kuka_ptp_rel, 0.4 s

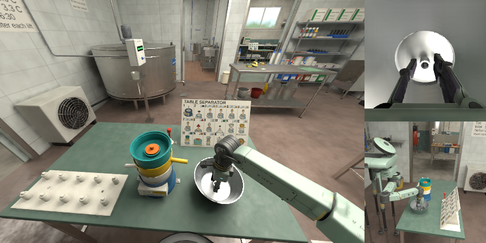R joints 90 93 -90 134 -88 88 -36, 546 -134 20, 0 0 -100, 99 -17 0, 40. Torso joints 608. Base. Camera 244 5 588, 81 5 -58, 6 -100 0

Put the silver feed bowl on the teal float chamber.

PTP_REL {A1 -0.01, A2 -0.03, A3 -0.04, A4 0.01, A5 -0.06, A6 -0.04, A7 0.01}
GRIP(9.8)
